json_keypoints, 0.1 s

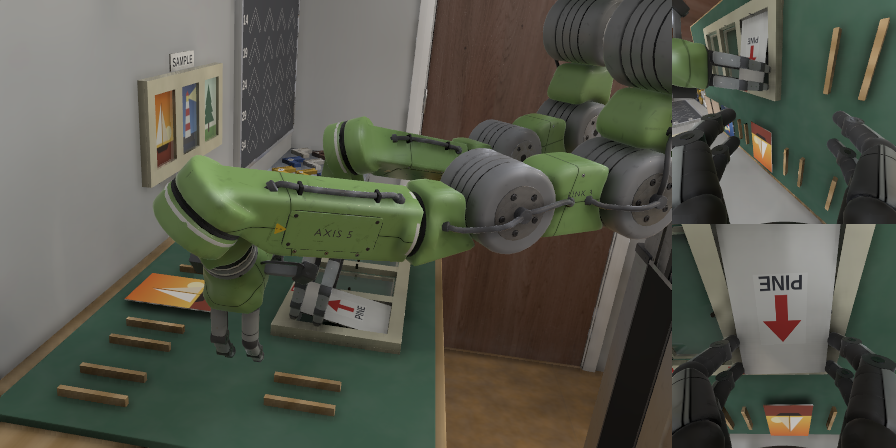R 483 92 51, 17 -3 -99, 2 100 -2, 96, tips 18 -57 147, 18 56 147, -18 56 147, -18 -56 147. L 533 271 121, 0 -67 -74, 0 74 -67, 108, tips 18 62 147, 18 -62 146, -18 -62 147, -18 62 147. Base. Camera 352 924 489, 12 -93 -35, -99 -15 7
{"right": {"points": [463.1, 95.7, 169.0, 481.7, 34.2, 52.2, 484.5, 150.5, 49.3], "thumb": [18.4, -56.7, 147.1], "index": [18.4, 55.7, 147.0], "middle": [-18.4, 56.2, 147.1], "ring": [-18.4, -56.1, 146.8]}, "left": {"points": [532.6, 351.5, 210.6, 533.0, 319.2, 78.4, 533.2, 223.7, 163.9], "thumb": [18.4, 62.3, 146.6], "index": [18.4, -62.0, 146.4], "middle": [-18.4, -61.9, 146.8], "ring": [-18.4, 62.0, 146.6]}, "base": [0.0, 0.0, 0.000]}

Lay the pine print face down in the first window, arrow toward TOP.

{"right": {"points": [462.5, 93.4, 167.9, 481.9, 41.9, 49.8, 484.7, 143.4, 49.6], "thumb": [18.4, -53.8, 147.3], "index": [18.4, 49.5, 147.7], "middle": [-18.4, 50.1, 147.9], "ring": [-18.4, -49.2, 147.8]}, "left": {"points": [532.6, 351.7, 210.6, 533.0, 319.2, 78.6, 533.2, 224.0, 163.8], "thumb": [18.4, 61.4, 146.6], "index": [18.4, -62.0, 146.3], "middle": [-18.4, -62.5, 146.7], "ring": [-18.4, 61.9, 146.6]}, "base": [0.1, 0.0, 0.000]}
